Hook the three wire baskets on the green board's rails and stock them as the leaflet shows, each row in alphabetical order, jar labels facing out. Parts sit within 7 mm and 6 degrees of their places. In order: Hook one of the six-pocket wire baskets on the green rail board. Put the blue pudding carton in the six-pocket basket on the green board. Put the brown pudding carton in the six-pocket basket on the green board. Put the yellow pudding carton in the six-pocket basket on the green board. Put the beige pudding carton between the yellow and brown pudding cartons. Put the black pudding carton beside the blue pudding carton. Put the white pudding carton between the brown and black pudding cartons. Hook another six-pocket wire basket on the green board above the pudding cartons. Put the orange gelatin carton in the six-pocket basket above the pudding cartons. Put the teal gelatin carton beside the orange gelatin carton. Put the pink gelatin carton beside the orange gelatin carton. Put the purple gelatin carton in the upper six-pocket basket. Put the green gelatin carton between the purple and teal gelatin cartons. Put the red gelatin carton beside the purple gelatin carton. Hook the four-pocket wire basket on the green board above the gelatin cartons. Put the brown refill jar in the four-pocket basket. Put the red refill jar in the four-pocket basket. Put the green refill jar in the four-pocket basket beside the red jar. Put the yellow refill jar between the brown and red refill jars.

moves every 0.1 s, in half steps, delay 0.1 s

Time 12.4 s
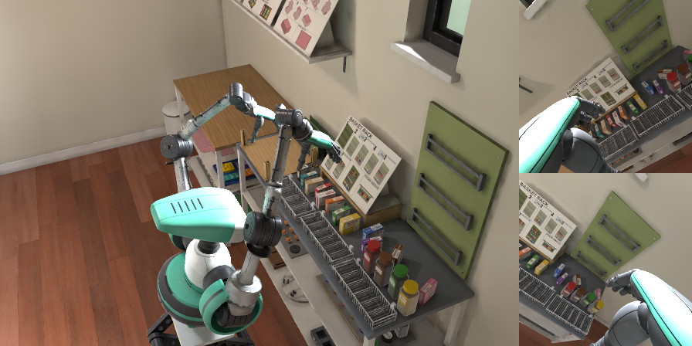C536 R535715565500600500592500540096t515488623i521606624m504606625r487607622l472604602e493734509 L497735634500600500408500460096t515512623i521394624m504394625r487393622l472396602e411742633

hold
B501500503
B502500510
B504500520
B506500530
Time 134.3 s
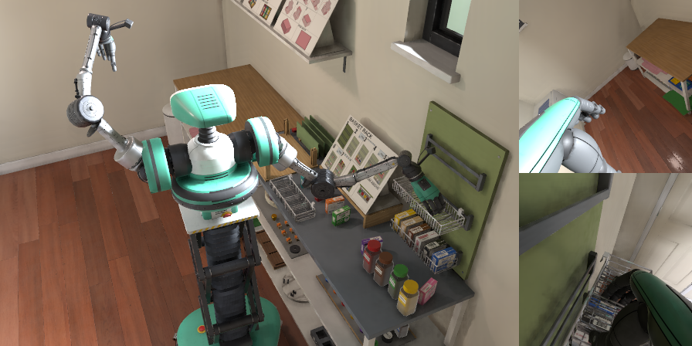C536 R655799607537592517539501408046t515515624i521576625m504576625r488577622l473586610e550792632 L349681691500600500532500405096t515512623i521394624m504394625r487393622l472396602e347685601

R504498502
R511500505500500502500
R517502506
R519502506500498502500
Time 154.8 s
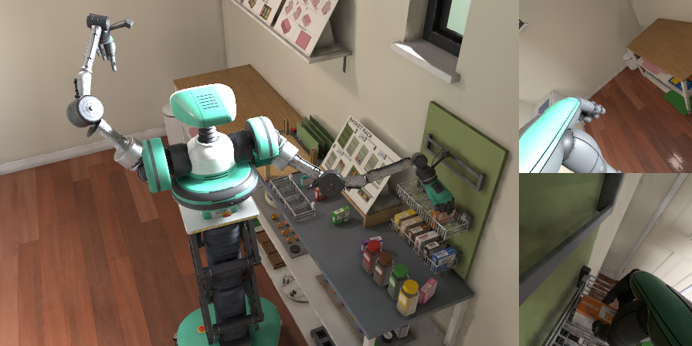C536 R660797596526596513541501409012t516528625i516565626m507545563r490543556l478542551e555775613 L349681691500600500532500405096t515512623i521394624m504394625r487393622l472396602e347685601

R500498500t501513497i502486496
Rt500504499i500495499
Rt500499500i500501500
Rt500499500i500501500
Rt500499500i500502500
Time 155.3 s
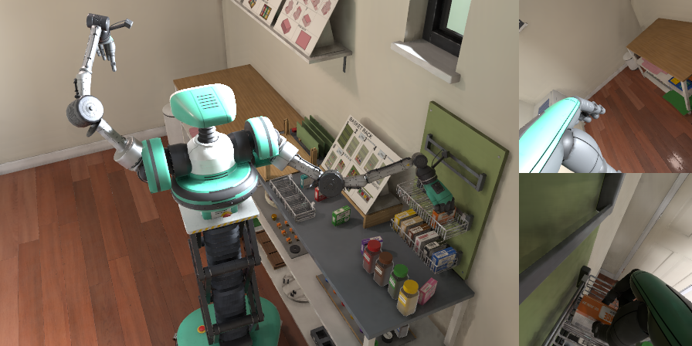C536 R660797596526596513541501409014t515526625i515566626m507545563r490543556l478542551e555775613 L349681691500600500532500405096t515512623i521394624m504394625r487393622l472396602e347685601

Rt500498500i500502500
Rt500495500i500505500m500499502r500499501l500499501
Rt500491500i500509500m500499506r500499502
Rt500494500m500498507r500498506l501498505
Ri500504499m500499507r500499504l501499504
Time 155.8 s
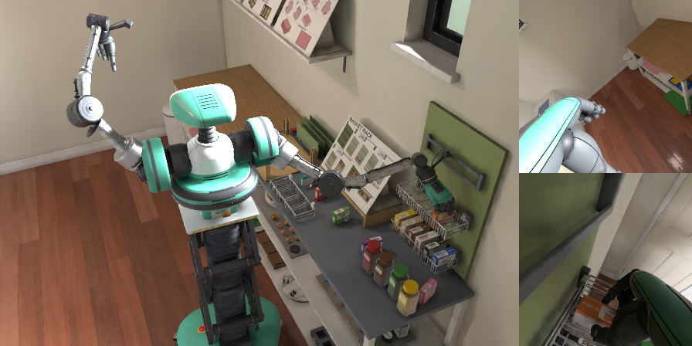C536 R660797596526596513541501409022t515521625i515572626m507544565r490542557l478541552e555775613 L349681691500600500532500405096t515512623i521394624m504394625r487393622l472396602e347685601

Rm500500505r500499507
Rm499501504l501499503
R500496500r500499503
R500484500m500500501r500500502l500499502
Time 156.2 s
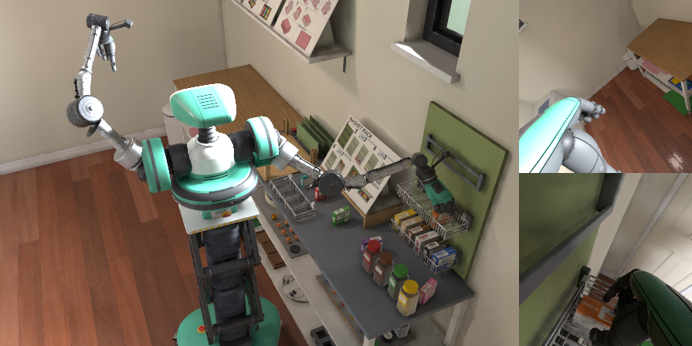C536 R660797596526596513541501409027t515518625i515576625m506543573r490540564l479539556e555775613 L349681691500600500532500405096t515512623i521394624m504394625r487393622l472396602e347685601

R500466500l500500501
R500442500l500500501
R496426500500498500500l500501501
R490424497500492500500
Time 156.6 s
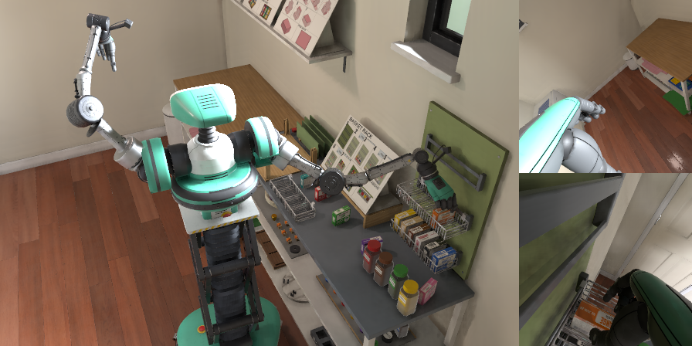C536 R661790596526596513541501409027t515518625i515576625m506543574r490540566l479538558e557772612 L349681691500600500532500405096t515512623i521394624m504394625r487393622l472396602e347685601

R487430494500486502500
R491456495
hold
R500500500
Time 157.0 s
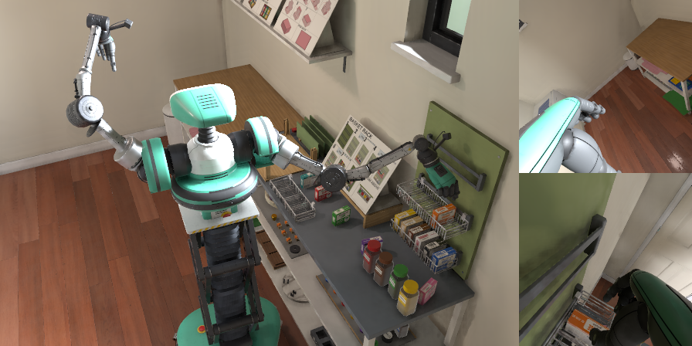C536 R658776595524596515547502412027t515518625i515576625m506543574r490540566l478539559e558767610 L349681691500600500532500405096t515512623i521394624m504394625r487393622l472396602e347685601

hold
R498498500498496500500t500497499i500503500
R485484492498484500500t500491499i500508500
R468472484498470502500t500486500i500513500
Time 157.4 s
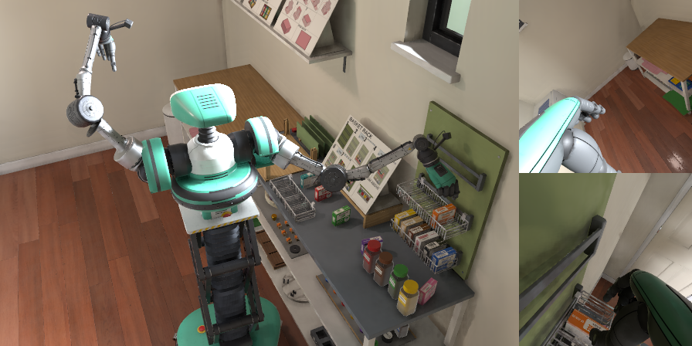C536 R658776595524596514548501412028t515517625i515577625m506543574r490540566l478539559e558767610 L349681691500600500532500405096t515512623i521394624m504394625r487393622l472396602e347685601

R454478483498464504500t500484500i500516500
R449490488498462504500t500483500i500515500
R449502502498462504500t500485499i500514499
R452512517498462504500t500491499
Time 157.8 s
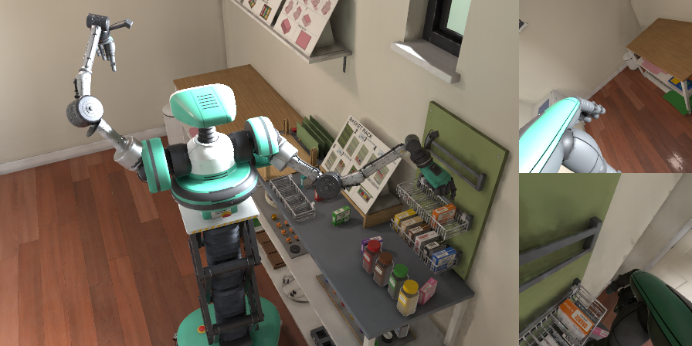C536 R650772592519597518568501426056t515499624i515596625m506543574r490540566l478539559e552772603 L349681691500600500532500405096t515512623i521394624m504394625r487393622l472396602e347685601

R458518532498462504500
R464520538498462504500
R465522540498462504500
R467522541498462502500
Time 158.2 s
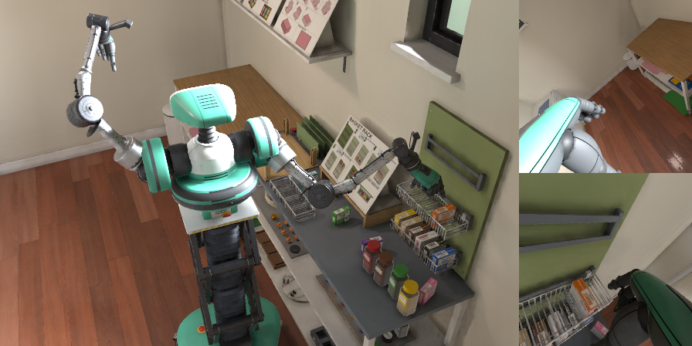C536 R640775598512597520585500448069t515490623i515604624m506543574r490540566l478539559e546780601 L349681691500600500532500405096t515512623i521394624m504394625r487393622l472396602e347685601

R469522543498462502500
R471524543498462502500
R473524543498464502500
R473522545498464502500
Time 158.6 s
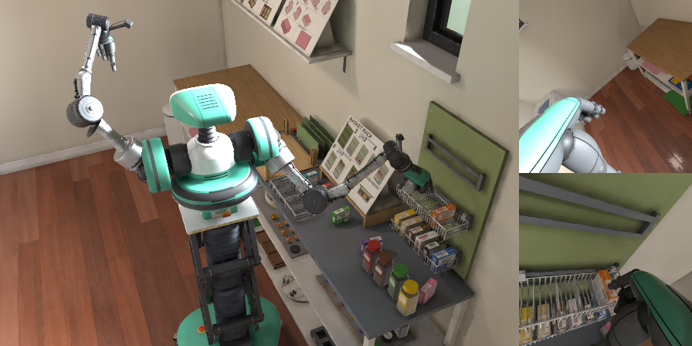C536 R633780607505598520597500474069t515490623i515604624m506543574r490540566l478539559e541786601 L349681691500600500532500405096t515512623i521394624m504394625r487393622l472396602e347685601

R473522545496462502500
R473524545496462502500
R473522545498462502500
R473524545498462502500
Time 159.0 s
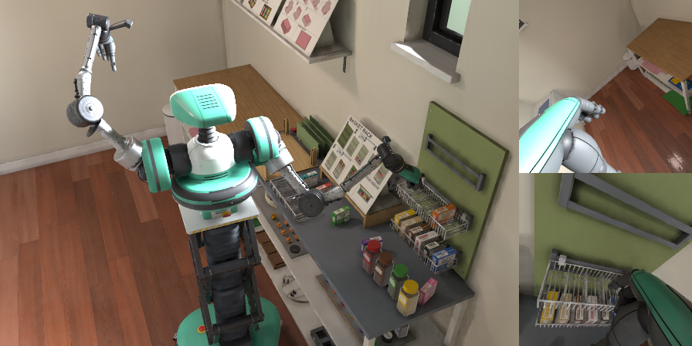C536 R627785616500598517600500501069t515490623i515604624m506543574r490540566l478539559e537790601 L349681691500600500532500405096t515512623i521394624m504394625r487393622l472396602e347685601

R473522545496462500500
R473522545496462500500
R473524545498464500500
R473524547498464500500
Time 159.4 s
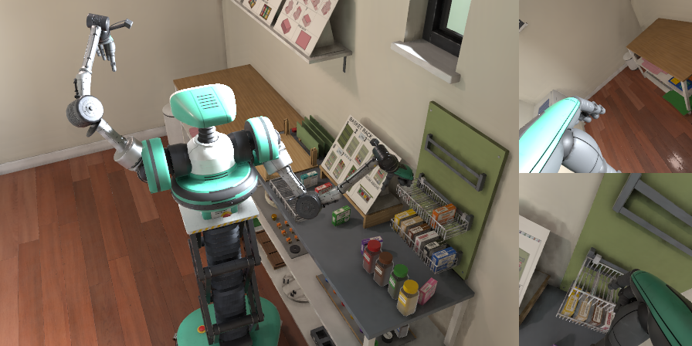C536 R620790626495599514596500529069t515490623i515604624m506543574r490540566l478539559e534793602 L349681691500600500532500405096t515512623i521394624m504394625r487393622l472396602e347685601

R473522547496462500500
R473522545496462500500
R473522545498462498500
R473524545498462498500
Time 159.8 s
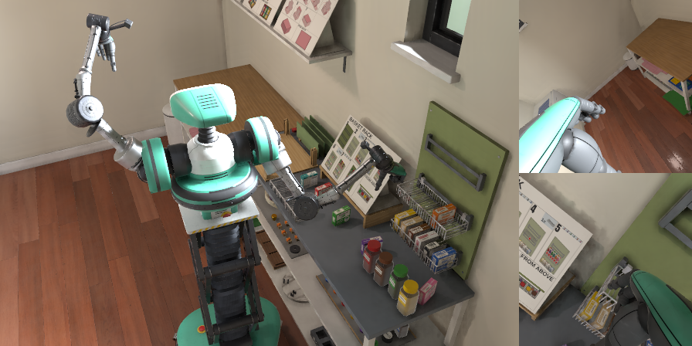C536 R614795636493599510584501554069t515490623i515604624m506543574r490540566l478539559e532795603 L349681691500600500532500405096t515512623i521394624m504394625r487393622l472396602e347685601

R471524545498464498500
R471522545498464498500
R471522547498462498500
R473524545498462498500
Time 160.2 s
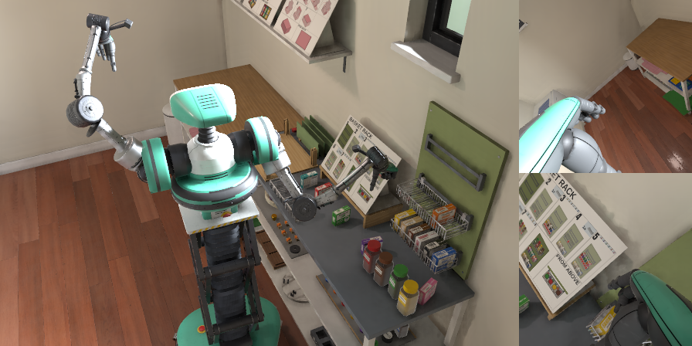C536 R608800645493600506566500575069t515490623i515604624m506543574r490540566l478539559e531798605 L349681691500600500532500405096t515512623i521394624m504394625r487393622l472396602e347685601

R473524545498464498500
R471524545498464498500
R471522545498462498500
R471522545498462496500
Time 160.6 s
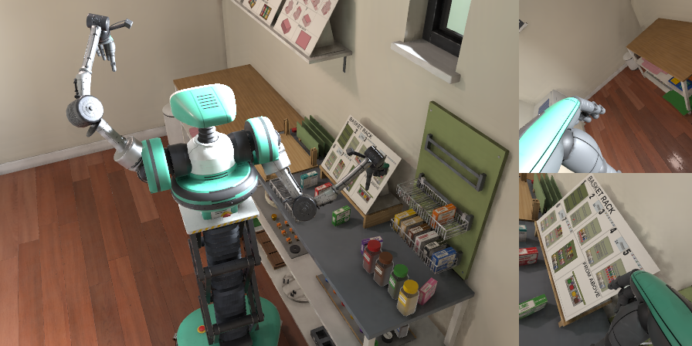C536 R602805655494600503543500591069t515490623i515604624m506543574r490540566l478539559e530799606 L349681691500600500532500405096t515512623i521394624m504394625r487393622l472396602e347685601

R473522547500462496500
R471524545500462498500
R471524545500462498500
R473522545500464496500
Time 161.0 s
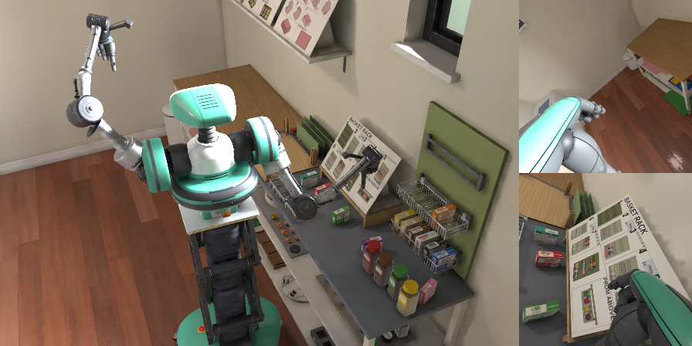C536 R596810665497600501515500599069t515490623i515604624m506543574r490540566l478539559e531800608 L349681691500600500532500405096t515512623i521394624m504394625r487393622l472396602e347685601

R473522545500464496500
R471522545500464496500
R471522545500462496500
R471522545500462496500
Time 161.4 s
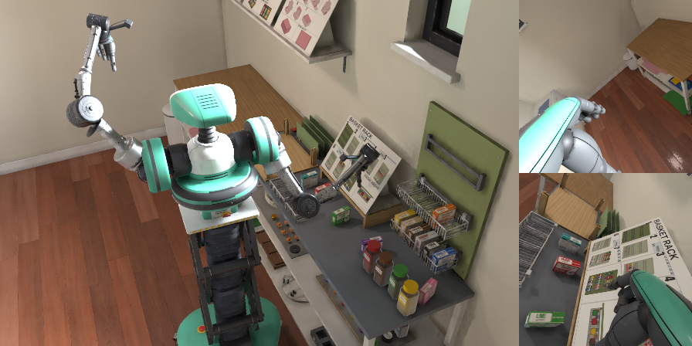C536 R590815675500600500488500599069t515490623i515604624m506543574r490540566l478539559e532800611 L349681691500600500532500405096t515512623i521394624m504394625r487393622l472396602e347685601

R471524545502462496500
R471524545502464498500
R471522545502464498500e511504525
R471522545502462496500
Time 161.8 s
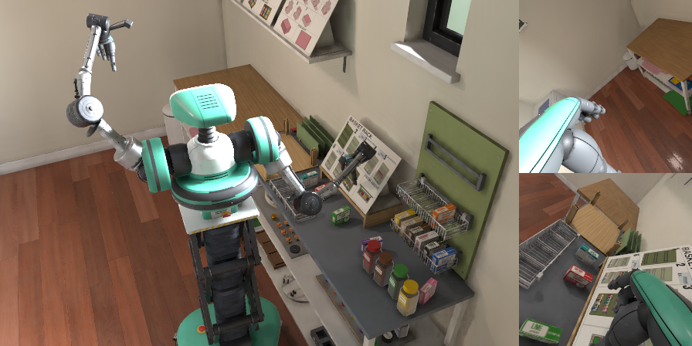C536 R583820684502600502461499592069t515490623i515604624m506543574r490540566l478539559e534800614 L349681691500600500532500405096t515512623i521394624m504394625r487393622l472396602e347685601

R471524543502462496500
R471522543502462496500
R471522545502464498500
R473522545504464498500
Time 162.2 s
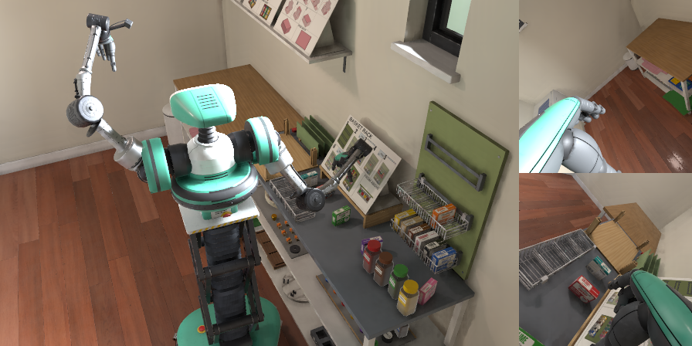C536 R577825694504600504436500577069t515490623i515604624m506543574r490540566l478539559e537800619 L349681691500600500532500405096t515512623i521394624m504394625r487393622l472396602e347685601

R473522545504462498500
R471522543504462496500
R471522543504464498500
R471524545504464498500
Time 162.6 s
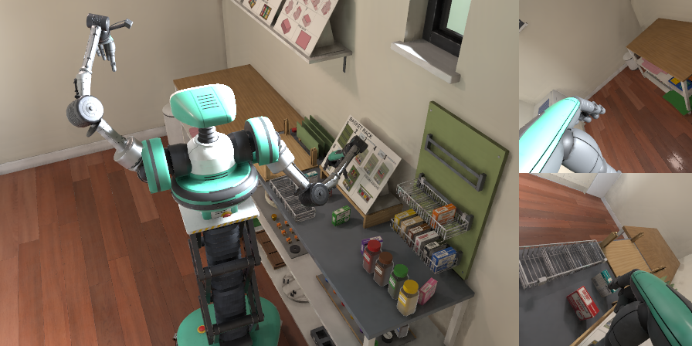C536 R571830703505600508418499557069t515490623i515604624m506543574r490540566l478539559e541799626 L349681691500600500532500405096t515512623i521394624m504394625r487393622l472396602e347685601

R471524545504462498500
R473522543504462498500
R473522543504464498500
R471522545504464498500
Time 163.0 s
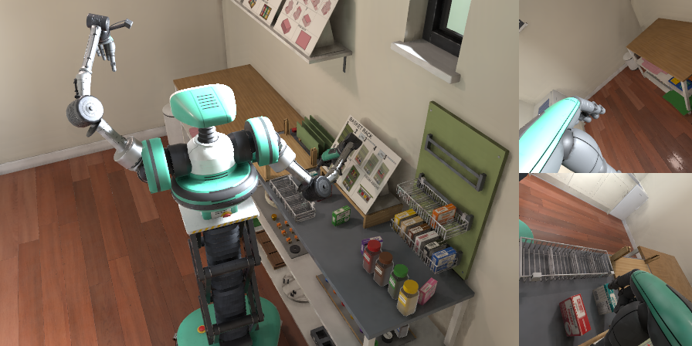C536 R565835713503599512405499532069t515490623i515604624m506543574r490540566l478539559e545798634 L349681691500600500532500405096t515512623i521394624m504394625r487393622l472396602e347685601

R471522545504462500500
R473522543504462500500
R473522543504464500500
R471524545506464501500
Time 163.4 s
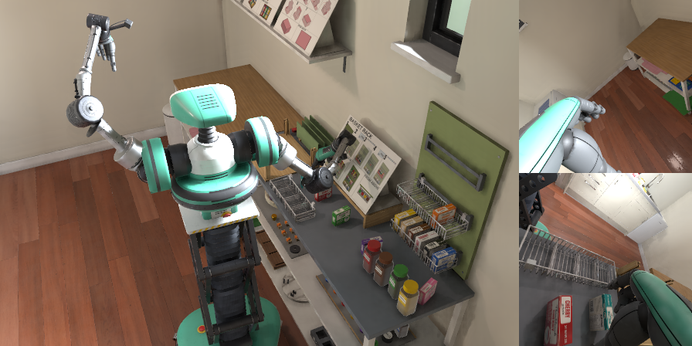C536 R559840723500599515400499504069t515490623i515604624m506543574r490540566l478539559e547795645 L349681691500600500532500405096t515512623i521394624m504394625r487393622l472396602e347685601

R471524545506462501500
R471522545504462500500
R473522545504462500500
R473522543506464501500
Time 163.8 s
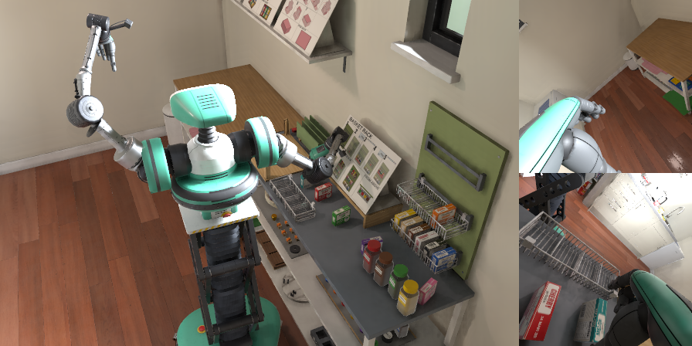C536 R552845732495598517403499476069t515490623i515604624m506543574r490540566l478539559e547792658 L349681691500600500532500405096t515512623i521394624m504394625r487393622l472396602e347685601

R473520539504472500500
R476518534502482500500
R486510521502490500500
hold
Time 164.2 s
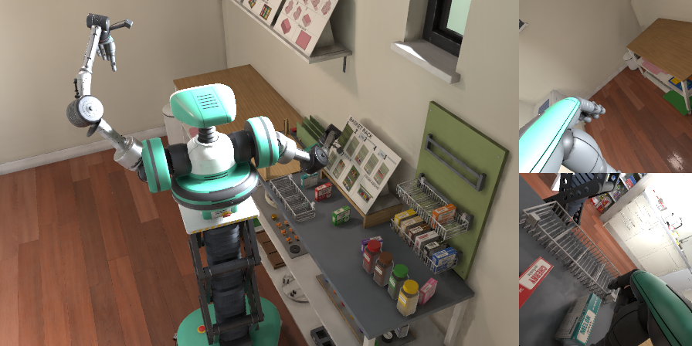C536 R547849741490598518410499456069t515490623i515604624m506543574r490540566l478539559e544789671 L349681691500600500532500405096t515512623i521394624m504394625r487393622l472396602e347685601

hold
hold
R500514500
R498530500500502502500
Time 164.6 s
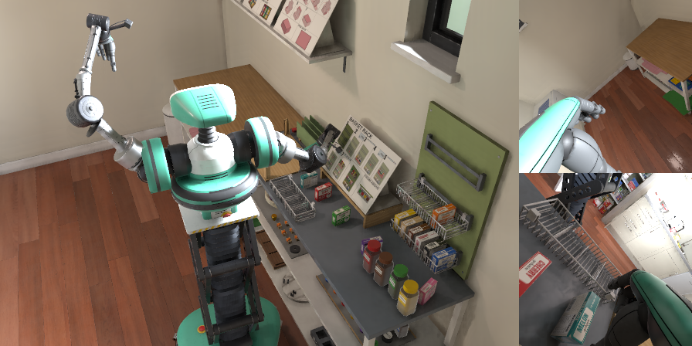C536 R546850742490598519411500455069t515490623i515604624m506543574r490540566l478539559e543789672 L349681691500600500532500405096t515512623i521394624m504394625r487393622l472396602e347685601

R496538500
R498536498502502500500
R500530498
R500522498
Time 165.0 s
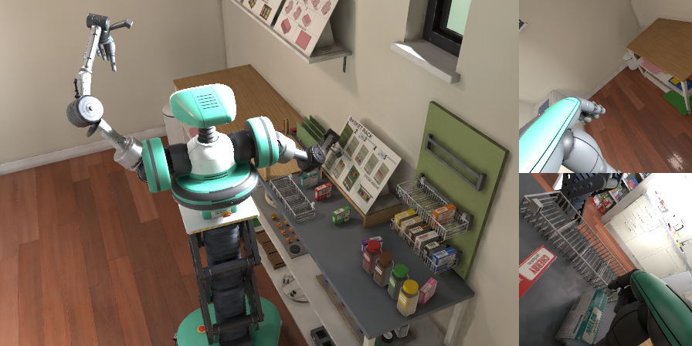C536 R546857742489598519410499456069t515490623i515604624m506543574r490540566l478539559e541790673 L349681691500600500532500405096t515512623i521394624m504394625r487393622l472396602e347685601

R498512500
hold
R500500500
hold
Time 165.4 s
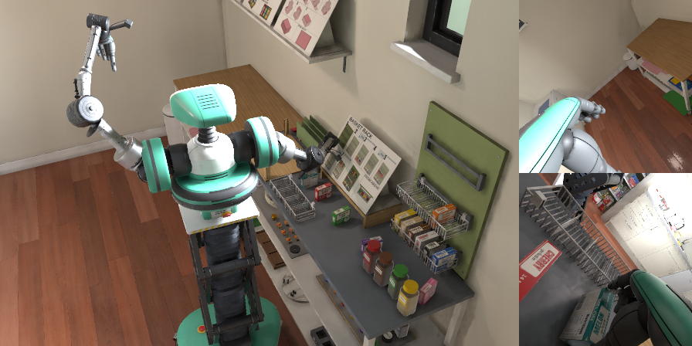C536 R546860742489598520410499456069t515490623i515604624m506543574r490540566l478539559e540790674 L349681691500600500532500405096t515512623i521394624m504394625r487393622l472396602e347685601

Rt500506501i500497501
Rt500508501i500495501
Ri500495501
Rt500505500i500495500
Rt500504500i500495500
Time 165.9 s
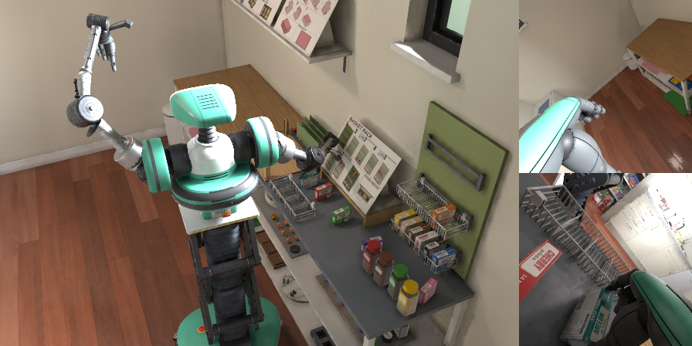C536 R546860742490598520410499456059t515497625i515599626m506543574r490540566l478539559e540790674 L349681691500600500532500405096t515512623i521394624m504394625r487393622l472396602e347685601

Rt500504500i500496500
Rt500504501
Rt500511501i500490502m500500498r500500498l501500498
Rt500518501i500483502m500500497r500500497
Rt500518501i500482502m500500497r500500497l501500497
Rm500500497r500500497
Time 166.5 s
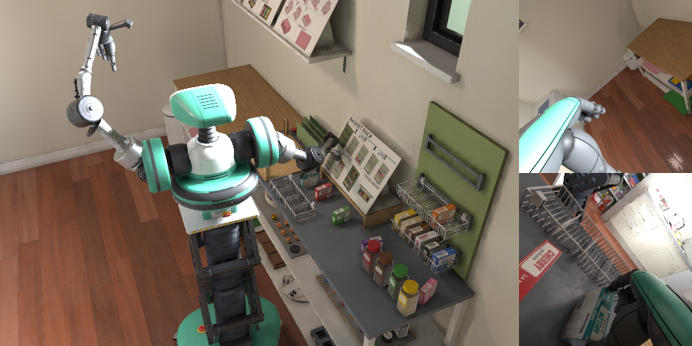C536 R546860742490598520410499456054t515500625i515595626m506543572r490540565l479539558e540790674 L349681691500600500532500405096t515512623i521394624m504394625r487393622l472396602e347685601

Rt501518500m500500497r500500497l500500498
R500496500m500500497r500500497l500500498
R500480500m500500497r500500497l500501498
R502460500
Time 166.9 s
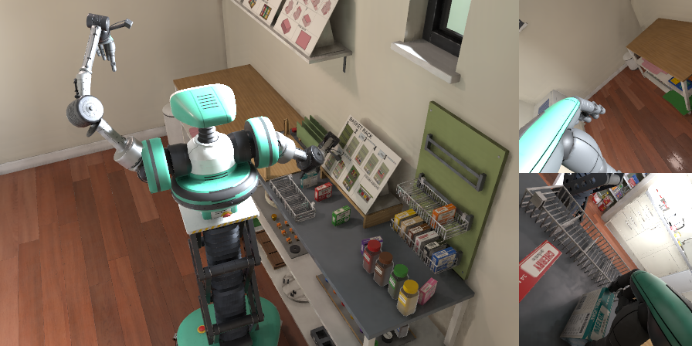C536 R546860742489598519410499456053t515501625i515595626m506543568r490540561l479539554e540790674 L349681691500600500532500405096t515512623i521394624m504394625r487393622l472396602e347685601

R505438494500502500500t500517501i501482501m500500497r500501497l500501498
R508424487500504500500
R515424475500518500500e538492444
R520432466500530502500t500519500i501484501m500501498r499501498l500501499e538494428
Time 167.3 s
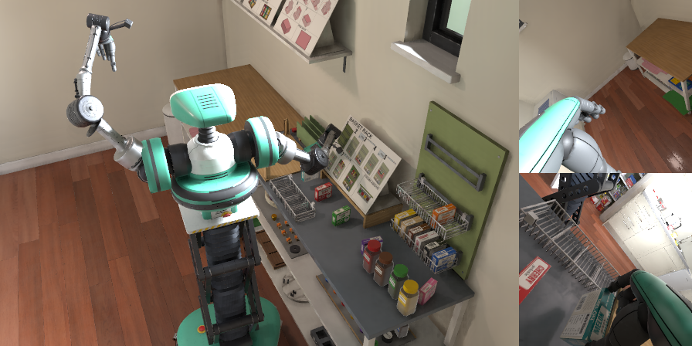C536 R547846740491597520409500459054t515500625i515594626m506543565r490541558l479541552e545790668 L349681691500600500532500405096t515512623i521394624m504394625r487393622l472396602e347685601

R523440456500536502500
R528444451500538502500
R530450447500538502500
R532454443498538502500e506504424
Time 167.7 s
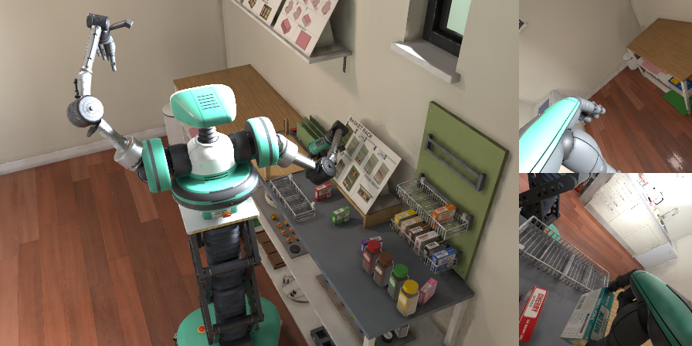C536 R553833730496597522401499485054t515501625i515595626m506544563r490542556l478542551e551790652 L349681691500600500532500405096t515512623i521394624m504394625r487393622l472396602e347685601

R533456441498538502500e509494422
R535458441500538502500e500498428
R535462441500538502500
R535464441500538500500
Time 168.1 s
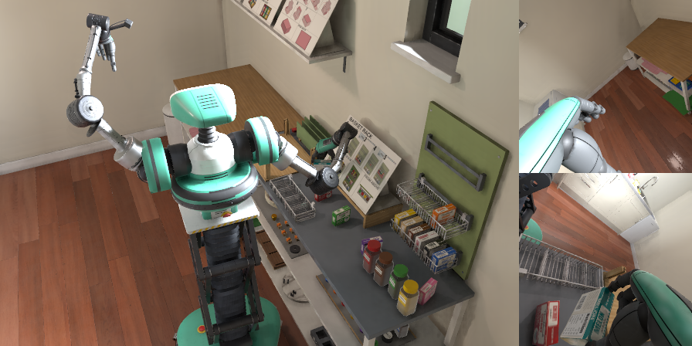C536 R560824718501597523401498513054t515501625i515595626m506544563r490542556l478542551e551791635 L349681691500600500532500405096t515512623i521394624m504394625r487393622l472396602e347685601

R535464439498538500500
R535466439498538502500
R535466439500538502500
R535468438500536500500
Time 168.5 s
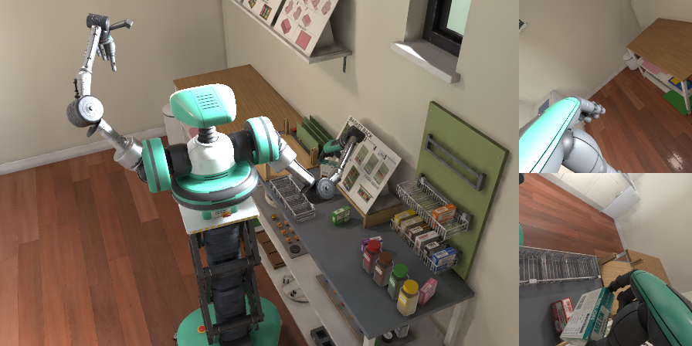C536 R568817705506598521409497541054t515501625i515595626m506544563r490542556l478542551e547793623 L349681691500600500532500405096t515512623i521394624m504394625r487393622l472396602e347685601

R535468438498536500500
R535468438498538502500
R535468439500538502500
R535468439500538500500
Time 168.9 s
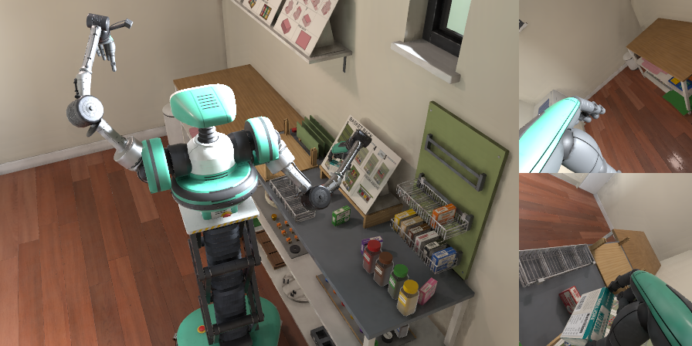C536 R576810691511598518424496564054t515501625i515595626m506544563r490542556l478542551e542794613 L349681691500600500532500405096t515512623i521394624m504394625r487393622l472396602e347685601

R535468439500538500500
R535468439500538500500
R537468438500536500500
R537468438500536500500
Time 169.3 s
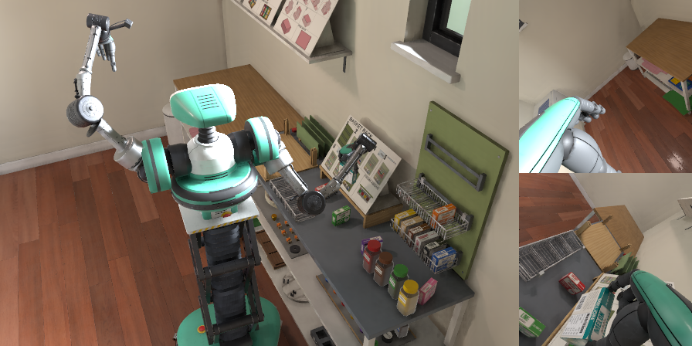C536 R584804678515598515445496583054t515501625i515595626m506544563r490542556l478542551e537794606 L349681691500600500532500405096t515512623i521394624m504394625r487393622l472396602e347685601

R537468440500538500500
R535468439500538500500
R535468439500538500500
R535468439500538500500e491496487
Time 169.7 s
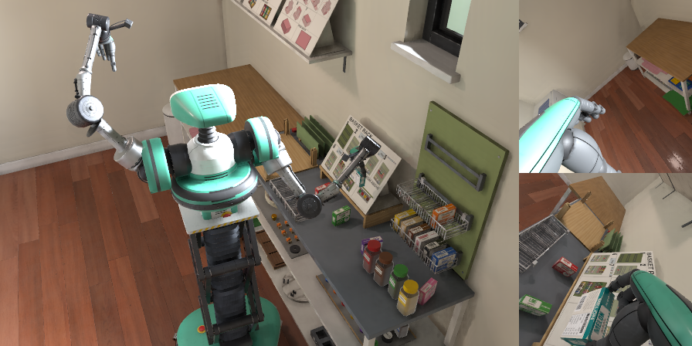C536 R592797665518598511470495595054t515501625i515595626m506544563r490542556l478542551e534793601 L349681691500600500532500405096t515512623i521394624m504394625r487393622l472396602e347685601

R535468438500538500500e495496491
R535468438500538500500
R537468440498538500500
R537468440498538500500
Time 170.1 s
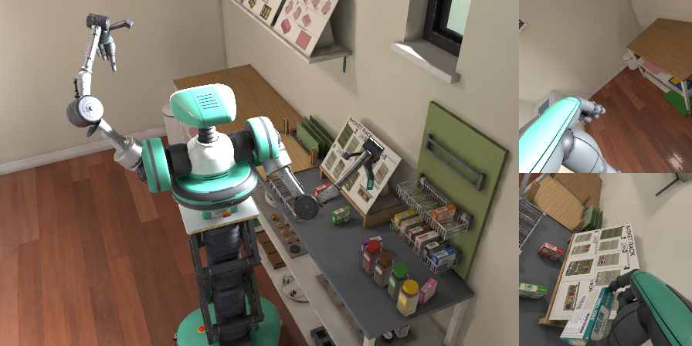C536 R600790651520598505498495600054t515501625i515595626m506544563r490542556l478542551e532792598 L349681691500600500532500405096t515512623i521394624m504394625r487393622l472396602e347685601

R537466440500538498500
R537466440500536498500
R537468440500536500500
R537468440500538500500
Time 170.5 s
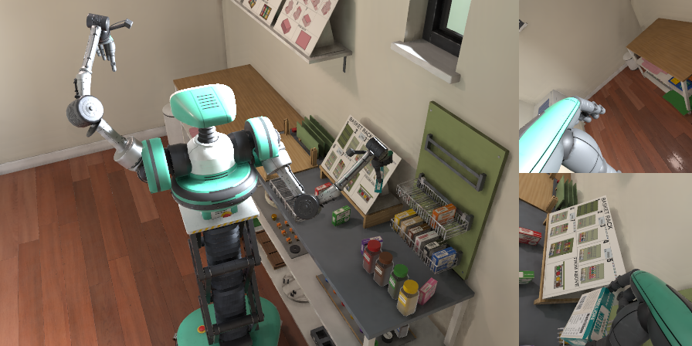C536 R608784638520598500525495597054t515501625i515595626m506544563r490542556l478542551e533788594 L349681691500600500532500405096t515512623i521394624m504394625r487393622l472396602e347685601

R539470440500538498500
R541470440498538498500
R541470442500538498500
R543470442500538498500
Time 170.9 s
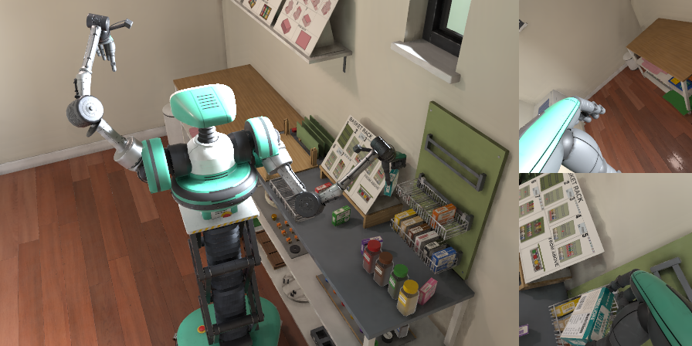C536 R617778625519598494552495586054t515501625i515595626m506544563r490542556l478542551e534783591 L349681691500600500532500405096t515512623i521394624m504394625r487393622l472396602e347685601

R545472443500538500500t501518501i500483501m500501500r500501500
R549474443498538500500
R552478447498538498500e522474500
R554482450498538498500
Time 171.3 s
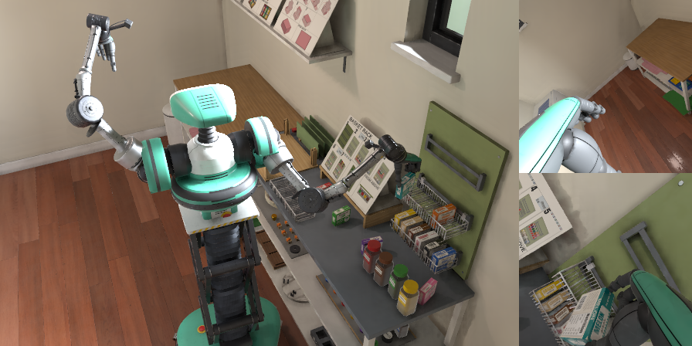C536 R627772612517598489573496568054t515501625i515594626m506545563r490542556l478542551e537776589 L349681691500600500532500405096t515512623i521394624m504394625r487393622l472396602e347685601

R559488456500538498500
R565494463500536498500e532478520
R569508479498530498500e540490537
R567520495498522498500e538490536
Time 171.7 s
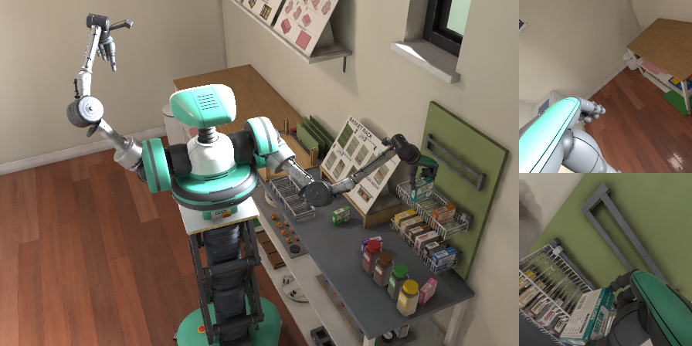C536 R640771603513598485589495546054t515501625i515594626m506545563r490543556l478542551e543771591 L349681691500600500532500405096t515512623i521394624m504394625r487393622l472396602e347685601

R557526508498512498500e527492527
R543524515
R521516512
R506504505498500500500
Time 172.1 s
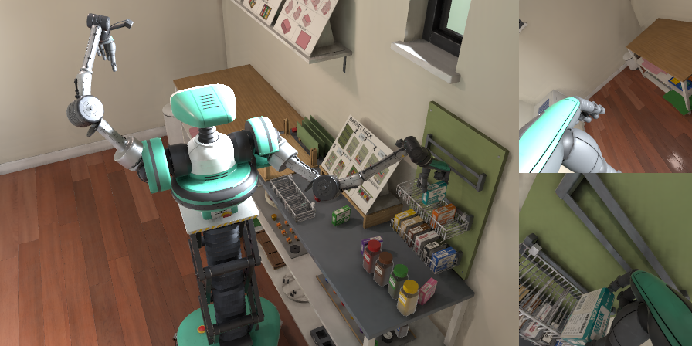C536 R651776605512598483592495538054t515501625i515594626m506545563r490543556l478542551e550769598 L349681691500600500532500405096t515512623i521394624m504394625r487393622l472396602e347685601

hold
hold
R509508507
R519518514500498502500
